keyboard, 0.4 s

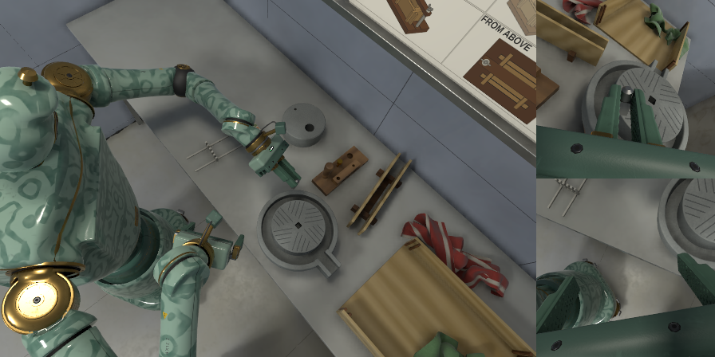R -109 738 176, 13 84 53, 97 0 -24, 110. L 83 785 333, 70 46 -55, -49 -25 -84, 13. Base. Camera 982, 2 92 40, 100 -2 0

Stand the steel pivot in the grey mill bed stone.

L> d3 f9 s52 i1 e11 l12 x13
